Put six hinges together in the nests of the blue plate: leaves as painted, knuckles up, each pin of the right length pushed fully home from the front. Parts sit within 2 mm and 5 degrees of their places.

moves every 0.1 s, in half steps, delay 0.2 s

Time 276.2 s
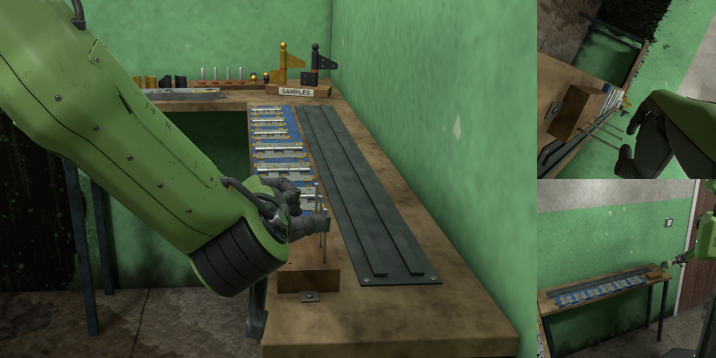C522 R509574407576522561437504578008t517531606i518564608m507543574r490540566e445504351

R519506515500508500500
R518502514500506500500
R513500509500504500500
R510498507
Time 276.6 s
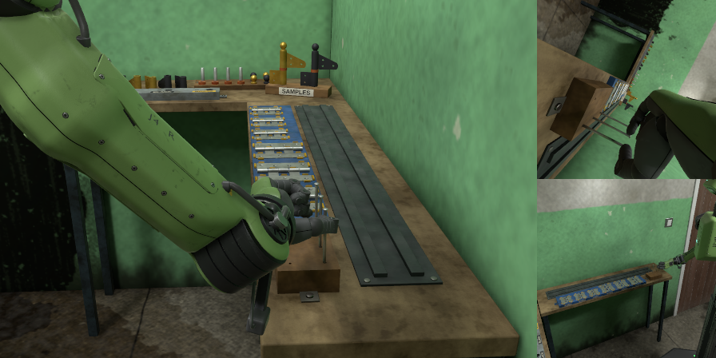C522 R513576411580522556442504581008t517531606i518564608m507543574r490540566e445506354

hold
R502500501
Rt500504500i500495500
R500500500500500500500t500505500
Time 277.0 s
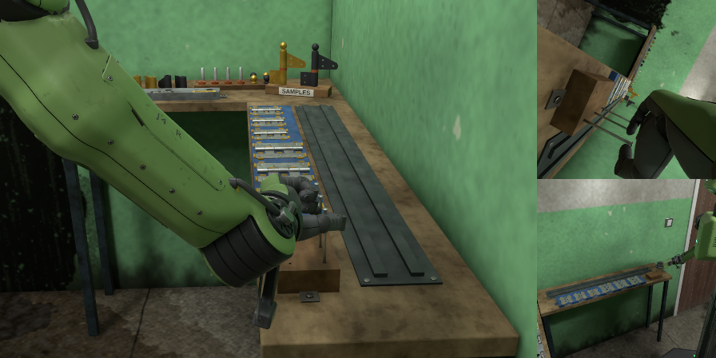C522 R515575412581522555443504582008t517531606i518564608m507543574r490540566e446506354

Ri501494500
Ri501494499
Ri501494500
Rt500501500i500494500
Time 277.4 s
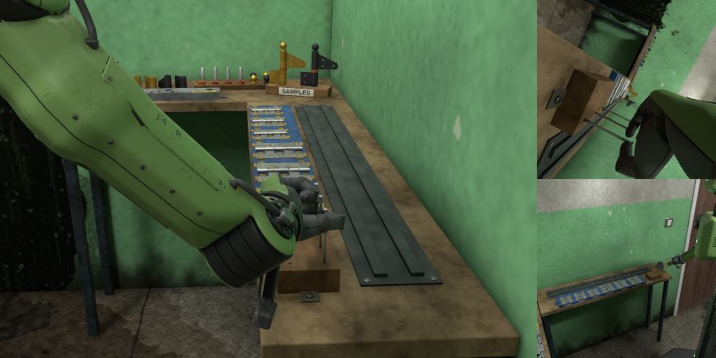C522 R515576412581522555443504582000t517535607i518558608m507543574r490540566e446506354

Rt500502500i500496500
Rt500503500
Rt500503500
Rt500500499
